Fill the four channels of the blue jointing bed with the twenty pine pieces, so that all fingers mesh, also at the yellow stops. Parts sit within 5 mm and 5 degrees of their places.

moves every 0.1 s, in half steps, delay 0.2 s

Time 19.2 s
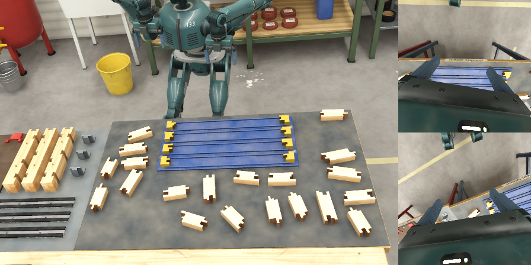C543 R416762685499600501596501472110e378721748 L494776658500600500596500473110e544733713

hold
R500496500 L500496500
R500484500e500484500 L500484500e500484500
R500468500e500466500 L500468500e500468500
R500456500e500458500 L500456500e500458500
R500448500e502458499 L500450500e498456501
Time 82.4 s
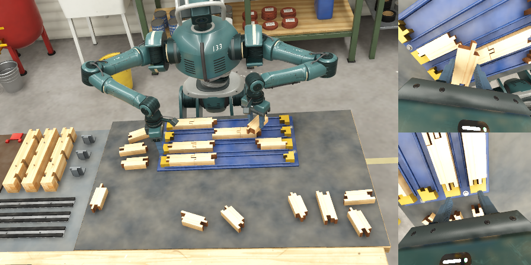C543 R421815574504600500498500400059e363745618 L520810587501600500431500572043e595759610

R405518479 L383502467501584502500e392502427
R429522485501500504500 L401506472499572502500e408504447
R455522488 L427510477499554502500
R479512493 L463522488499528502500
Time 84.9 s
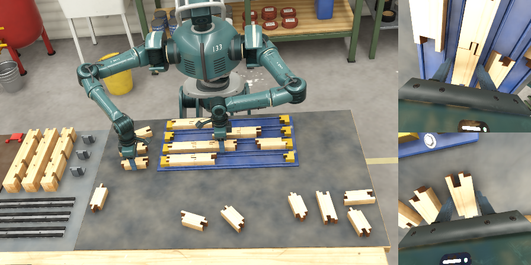C543 R394830567500600500499500400048e354753628 L487826578500600500506500600059e561767586

R500494500500500500490 L500496500
R500470500500500500490 L500474500
R506446500 L503452495500496500500
R533442499 L517446472499478504500
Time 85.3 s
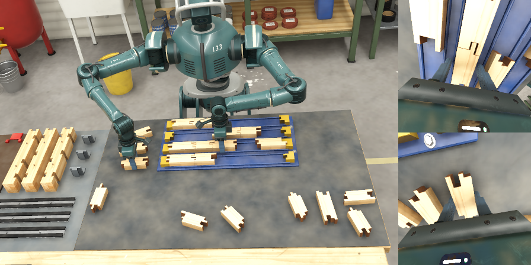C543 R394829567500600500499500400044e354753628 L487826578500600500506500600059e561767586

R563450497 L532452445499458511500
R593462492500502500500 L548466418498440515500
R612472491e550472442 L555480399496430516500
R621480493500502500500 L561490391494428514500
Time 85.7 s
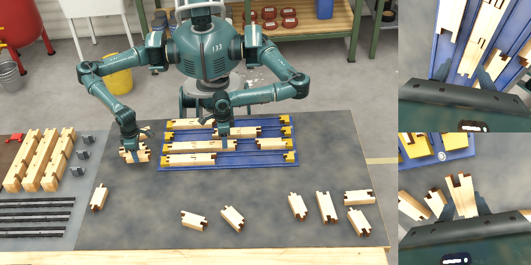C543 R401818567500600500499500400044e356749626 L490815572496600499490500599059e566763587

R623484492 L565494390491430513500
R621488493501502498500 L567500392491436511500e525498516
R620492491501504498500 L567502392489440512500
R622494490 L572502394488440510500
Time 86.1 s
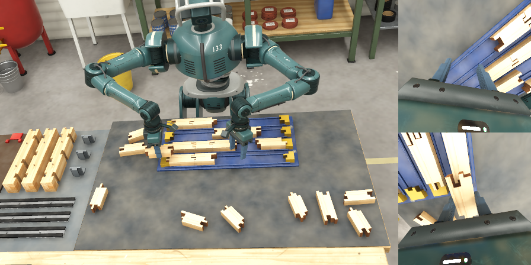C543 R426813565499600500498500400044e369744612 L503812549488599491441500580059e575763592

R623494492 L577504397488442508500
R623496492498502499500e600494457 L581506398487444504500
R622496490498504499500e606496464 L584508401487446504500
R620498491e608502471 L586510407486446502500
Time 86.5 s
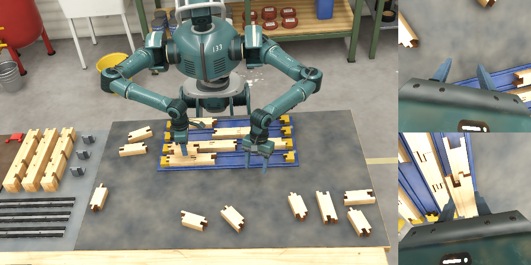C543 R453812563500600501496501400044e388743599 L519812526487597477411499546059e577763594

R616502492500502500500 L590512412487448499500
R596506494 L585516424487454499500
R571512494 L574520438489460499500
R536522496499500498500 L552520456493472498500
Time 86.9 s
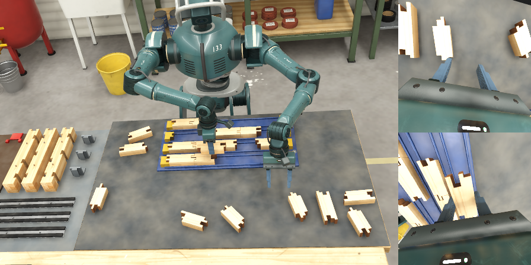C543 R479811561499600500493500400044e412744593 L538814505498594465400500506059e574764591

R510530499 L532520472495482497500
R499526498 L515514485
R498516499
hold
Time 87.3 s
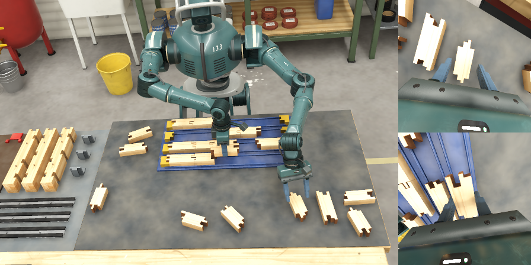C543 R489816560500600500493500400044e422747592 L551819495507592461401500483059e569766589

hold
R500500500
hold
hold
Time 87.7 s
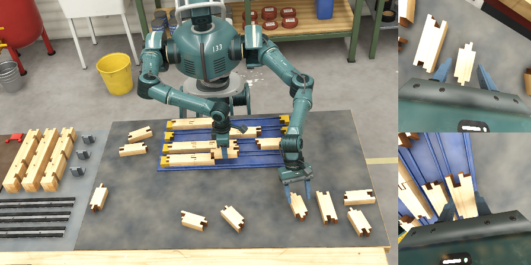C543 R489818560500600500493500400044e422749592 L551819495508591460402501483059e568766589

R500506500
R500512500
R500522500 L497506497
R500530500 L496516495
R498532501 L497530497
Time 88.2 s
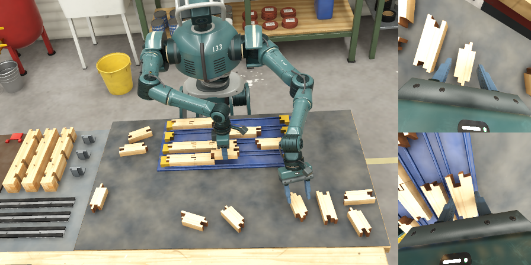C543 R489820560500600500493500400044e422749591 L551819495508591460402501483059e568766589

R496530501 L498536499500498500500
R498522501 L500528500
R498514501500500500516 L500516500498500501460
R500506500 L500508500498500501460
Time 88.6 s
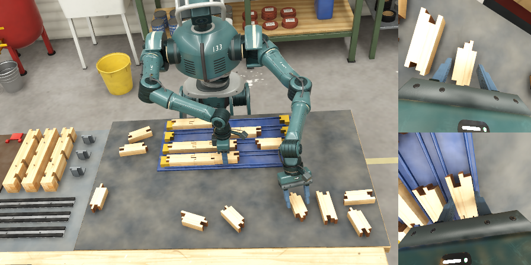C543 R488827560500600500493500400044e422753591 L551826494508591460402500482059e566769588

L502502499500500500460
L500500500500500500460
L500498500500500500490
L500498500500500500490
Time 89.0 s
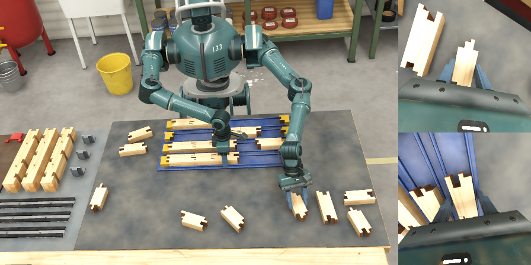C543 R488828560500600500493500400060e422754591 L551827494508591460402500482044e566770588

R500496500 L500494500500500500490
R500474500 L499470498
R495450504500502500500 L497446503500502500500
R470442513500508500500 L471442523500516500500
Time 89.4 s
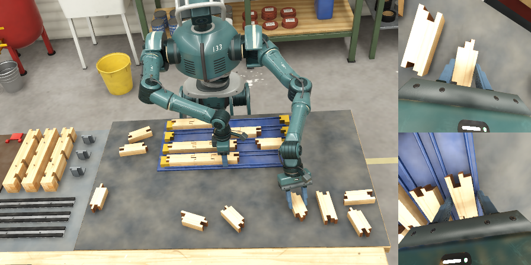C543 R488827560500600500493500400060e422754591 L551826494508591460402500482043e566770588

R440446523500514500500 L442450545500530500500
R413454537500518500500 L419464567500542500500
R395460546500522500500e389458527 L404474581502550501500
R389466548500524500500e388462538 L400484588502554501500
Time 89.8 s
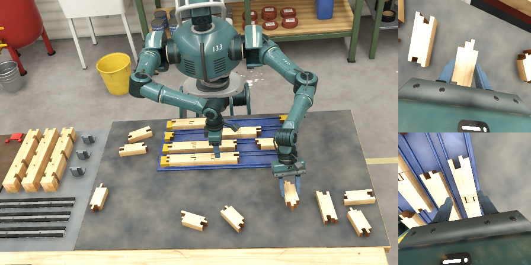C543 R480815564500600500486500401060e414746592 L542815500502591459400500497043e572765591

R387470549502526499500e391468547 L401488590500554500500
R386472551502526501500 L402490596500554500500
R386474553502524501500 L405492598502552501500
R387476555502524501500 L408494601502552501500e502496501
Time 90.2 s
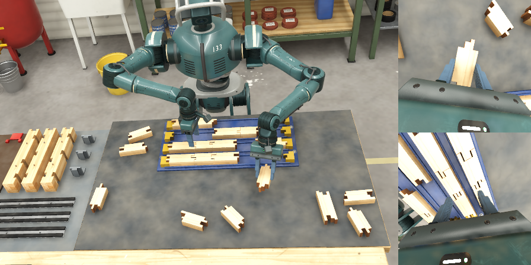C543 R455808575501600499468500405060e389738600 L521811520486591461407501536043e580764596

R387478557501526502500 L408496603502552499500e502494501
R390478558501526502500 L413496605500550500500
R388478559502526499500 L414496609501550502500
R386482561502526499500 L419498610502552501500
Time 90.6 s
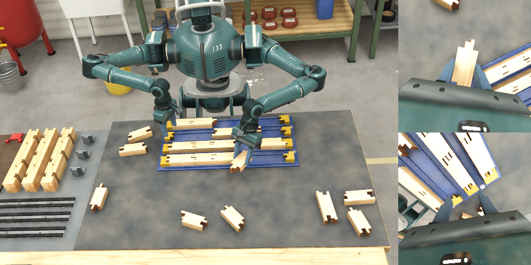C543 R431802587500600499451499413060e366736617 L501809542473591470428501569043e581764597

R389482563501526502500 L423498611502552499500
R389482564501526502500 L426500614500552500500
R392482566502526501500 L429500616501550502500e464498477
R390484568502526501500 L433500617502550501500
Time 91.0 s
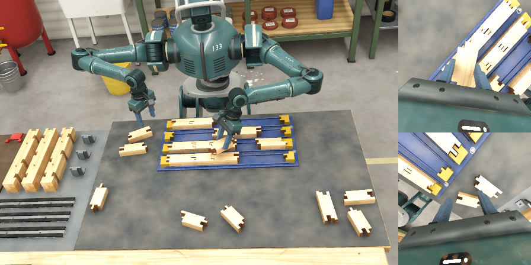C543 R407798600501600499435500424060e348742643 L484809566463591483459501591043e578764594

R390486568502524501500 L438502613502550499500
R391488570502526501500 L452504597500542500500
R395492569502526501500 L466510570500530500500
R406496564501522502500 L481522536500516500500
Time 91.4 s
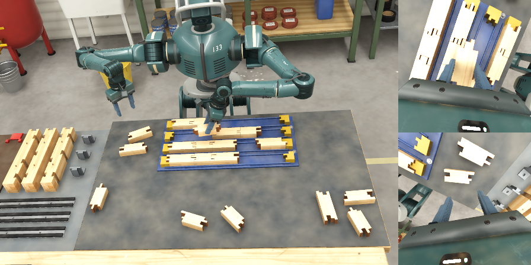C543 R384794615501600499422500438060e342759672 L470809591460591498496500600043e569765589

R416500557501520502500e527534580 L495532512
R436506545502516501500e523506566 L501526502
R458512528503510503500e516492548 L502516499
R479510512e507496519
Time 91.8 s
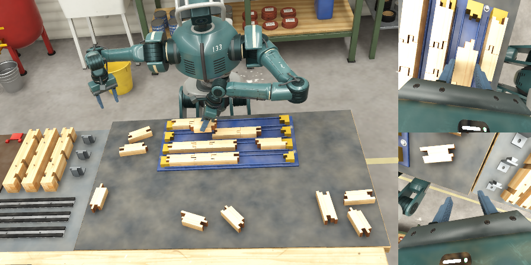C543 R365794628501600499412500452060e347772693 L467815598460592502506500600043e563768587

hold
R498500501
hold
L499500498
L496506499
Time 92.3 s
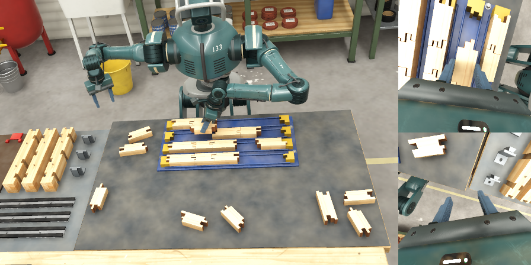C543 R361795631500600500411500454060e349771699 L467816598460592502506500600043e564769587

L494512500501502502500
L496522499
L499528498
L502530499
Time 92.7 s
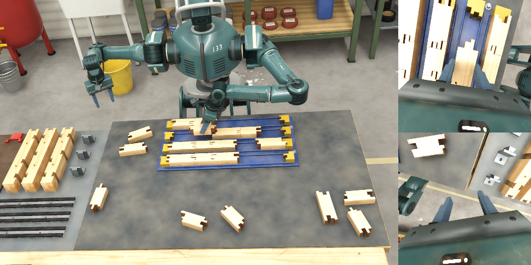C543 R361795631500600500411500454060e349771699 L466818598459591502507500600043e563770587

L502528501
L502522499
L502514499499500498516
hold
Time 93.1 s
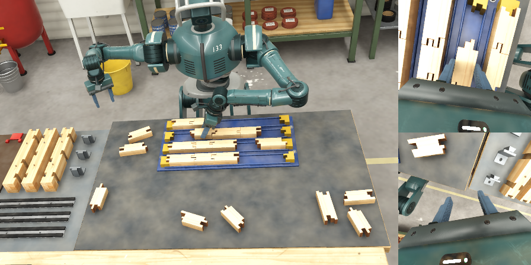C543 R361795631500600500411500454060e349771699 L466824598459591503507500600043e564774588

hold
hold
L500496500
L500474500
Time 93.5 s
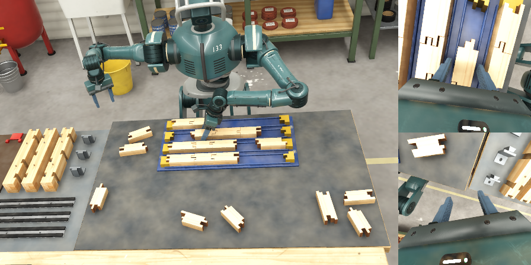C543 R361795631500600500411500454060e349771699 L467825597460592502507500600059e564774588

L506450498500498500500
L532444489501490498500
L564446476500478494500e558456521
L595452467500468492500e578456540
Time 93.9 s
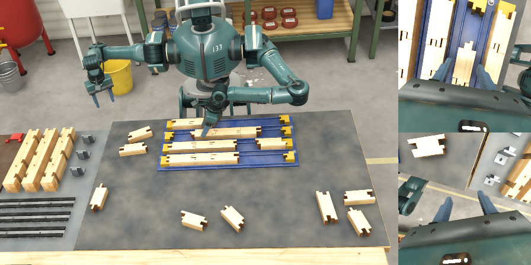C543 R361795631500600500411500454060e349771699 L468818597460592502505500600059e564772588

L612460464501464489500e589464556
L624466467503460487500e594468569
L627470472504460486500
L629472480505460488500
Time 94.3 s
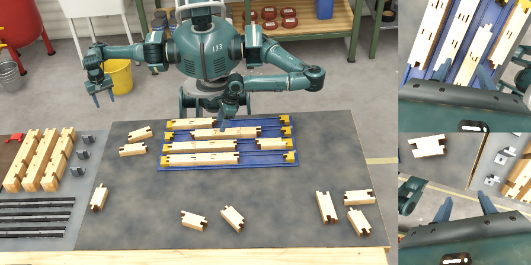C543 R361795631500600500411500454060e350771699 L489808590467594493481500598059e580763596

L634474487505458488500
L634476497507458488500
L633476506507458488500
L633478516509456487500
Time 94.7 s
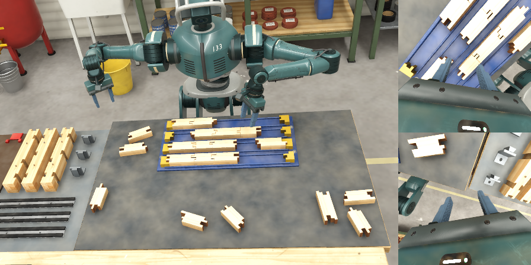C543 R361795631500600500411500454060e350771699 L518802586478597488451500587059e599758615

L630480526509456487500
L626482535509456489500
L627482545512456490500e518508614
L625484554512456492500e509512612
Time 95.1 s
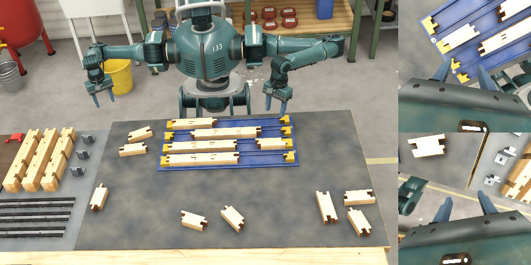C543 R361795631500600500411500454060e350771699 L546797591490599488426500567059e609757639

L619488560512456492500e496514609
L606494559512460492500e491512594
L590500554511466495500e487504580
L565508540509474495500e489492563
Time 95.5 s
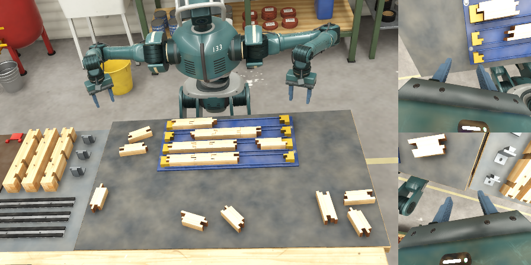C543 R361795631500600500411500454060e349771699 L572794603497600495408500539059e611760665

Re501494502 L543514527505482496500e488482545
L521510515e492488523
L505502505502498499500e498494507
L500500500
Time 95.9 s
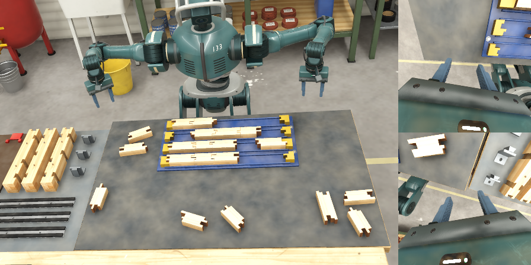C543 R361795631500600500411500454060e350770699 L585795611500600500403500523059e609759679

hold
hold
B499502498
B498507494
B497512489
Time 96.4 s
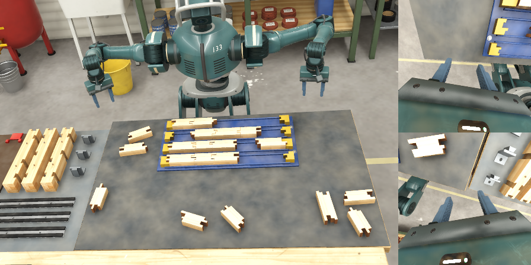C543 R361795631500600500411500454060e349771699 L585795611500600500403500523059e608758680

B496518484
B495522481
B494526477
B493528474
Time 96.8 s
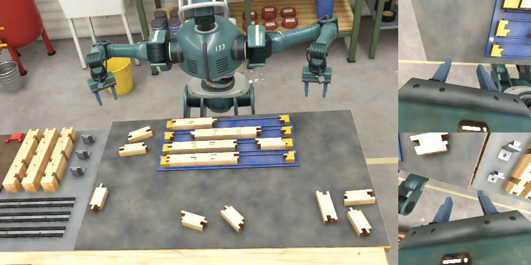C543 R365795635500600500410500457060e355771704 L588795608500600500403500526059e613758677

B493532471
B492534470
B492536469
B492536468
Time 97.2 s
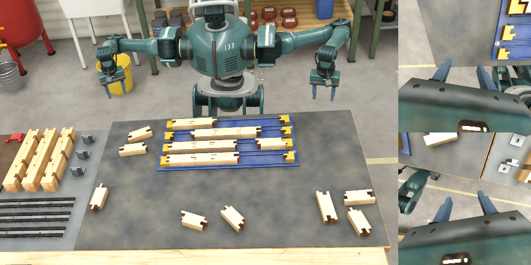C543 R375795646500600500407500464060e370771715 L595795602500600500406500533059e626758668

B492536467
B492536467
B492535469
B493533471
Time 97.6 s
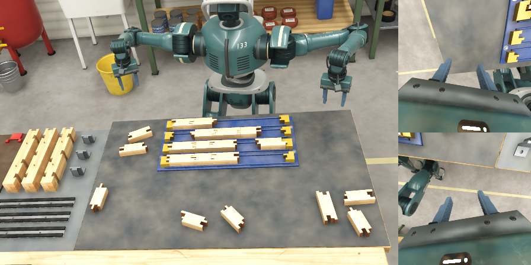C543 R388795658500600500404500474060e391771727 L603796592500600500409500542059e641758655

B493530473
B494527476
B495522480
B495519483
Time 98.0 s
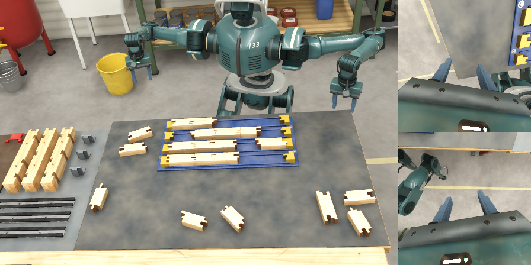C543 R402795668500600500402500483060e411771737 L610796583500600500414500550059e653758642

B496514487
B498509491
B499504496
hold
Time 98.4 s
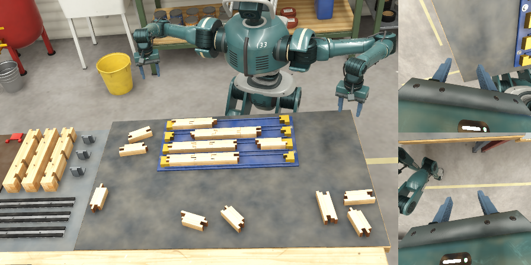C543 R411795673500600500401500488060e423771741 L614796577500600500416500555059e660758634

hold
hold
hold
L498508457497514503500
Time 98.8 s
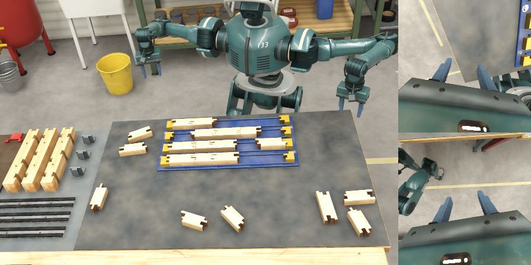C543 R412795674500600500401500489060e425771742 L614795576500600500417500555059e660758633

L498516413493528504500
L494524383491536507500
L491528372492540508500
L490530368492544508500
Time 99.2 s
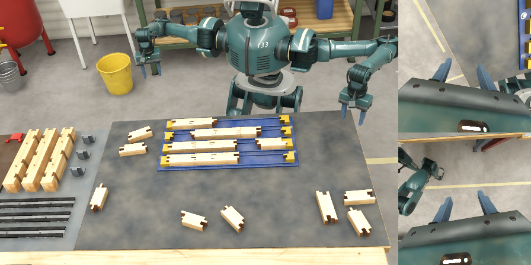C543 R412795674500600500401500489060e425771742 L614798564497600497425500566059e660757627

L487532366491546511500
L484534369491546511500
L484536369491548511500
L484540378493546512500
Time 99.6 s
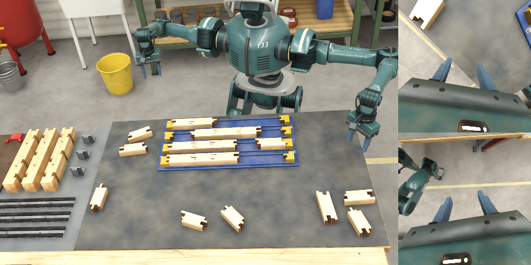C543 R412795674500600500401500489060e425771742 L611804535488599495451499587059e654758607

L484542384493546512500e433512409
L486540400495540512500
L490536420496532509500
L493536446497522505500
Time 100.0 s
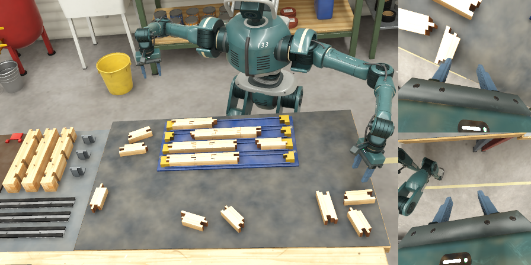C543 R412795674500600500401500489060e425771742 L608813510477597497483499599059e641762587

L495532468497514503500
L498520486
hold
L499500498500500500500
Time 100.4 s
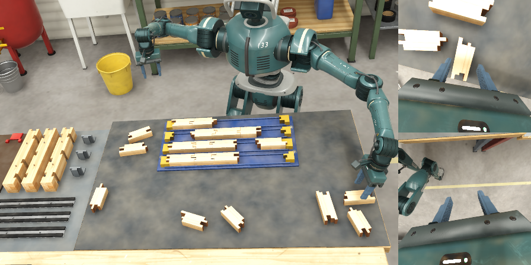C543 R412795674500600500401500489060e425771742 L606820500473596500498500600059e628765575

hold
hold
R490506463500482500500e478468479 L496504499
R480514422500462500500e451446451 L493506498500502500500
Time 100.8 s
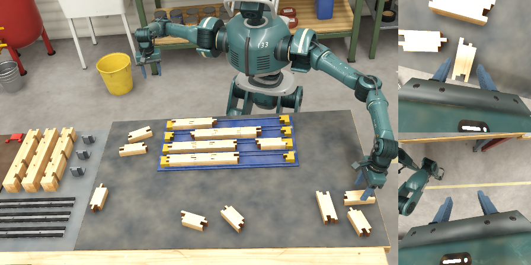C543 R412795674500600500401500489060e425770742 L606821499472596500498500600059e627765574

R475522395500448500500e439452424 L493508496
R471524383500442500500 L495508495
R470522380498440501500 L496518499
R471526382498440501500 L498532501
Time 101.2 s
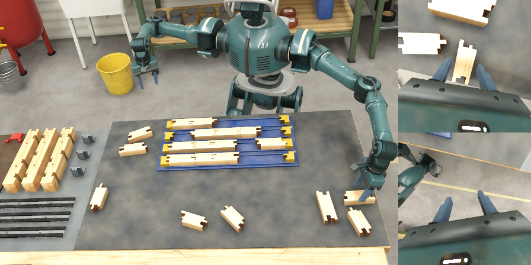C543 R407798657500600500408500460060e416763732 L605822499473596500499500600059e626766574

R470526380498438501500 L500526500
R470528380499440502500 L500514500500500500460
R471528382499440502500e482488385 L500506500500500500460
R468530380498440501500 L500502500500500500460
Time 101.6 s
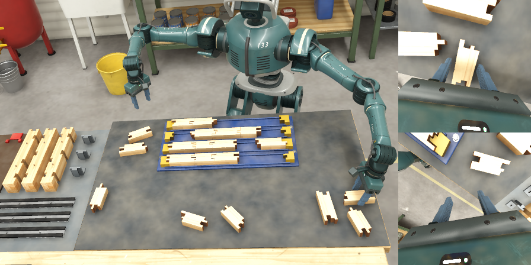C543 R401804631501600500435500424060e405758709 L604827499473596500499500600058e625767573

R468530380498440501500 L500500500500500500460
R469536384501442502500 L500500500500500500490
R473536397499448502500 L500500500500500500490
R477534413499456502500 L500496500500500500490
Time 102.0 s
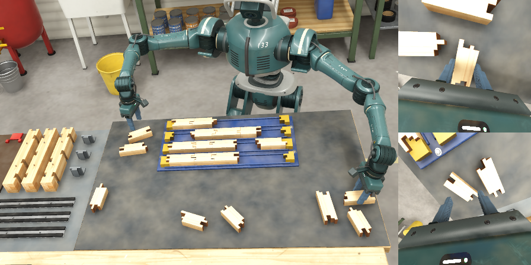C543 R394811605501600500475501403060e402757683 L604827499473596500499500600043e625767573

R483530438499468502500 L500472500
R489528462498480501500 L495446504
R493516483498492501500 L469444521
L439456540500502500500
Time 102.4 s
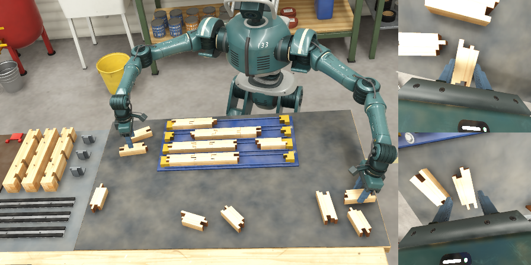C543 R390819588500600501504501400060e407759663 L604823499473596500499500600043e625767574

L411470554
L397478562
R498500501 L389484569501502502500
L387486569
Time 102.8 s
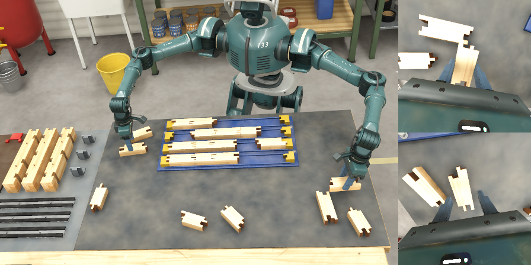C543 R390820587500600500506500400060e407760660 L589815508473596500500500600043e631763578

L389490569
L387492569502502501500e484494486
L387492569
L387492569
